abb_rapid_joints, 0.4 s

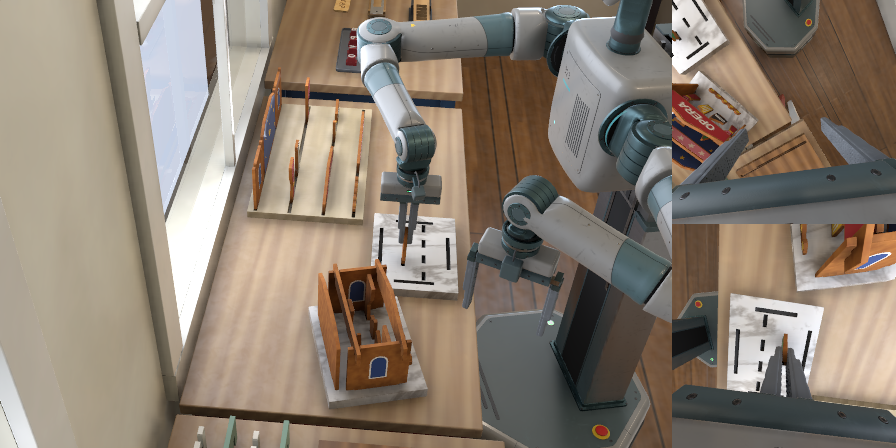R joints 87 10 -98 108 -96 82 22, 483 51 102, 0 0 -100, 97 -23 0, 7. L joints 96 84 -81 130 -80 100 -79, 399 446 257, 0 0 -100, -81 58 0, 128. Torso joints 722. Base. Camera 878 1407 1343, -13 -75 -65, -99 15 3
T_ROB_R: MoveAbsJ [86.9,10.5,-98.4,108.2,-95.8,82.4,21.5], vmax, fine, tool0;
T_ROB_R: g_MoveTo 7.2;
T_ROB_L: MoveAbsJ [95.9,84.1,-81.4,130.0,-80.4,100.5,-78.9], vmax, fine, tool0;
T_ROB_L: g_MoveTo 128.0;
Set_torso [722.4];
Set_base [0.0,0.0,0.0];

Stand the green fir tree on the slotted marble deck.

T_ROB_R: MoveAbsJ [86.0,10.1,-99.4,107.8,-97.2,82.1,21.3], vmax, fine, tool0;
T_ROB_R: g_MoveTo 0.0;
Set_base [0.0,0.1,0.0];
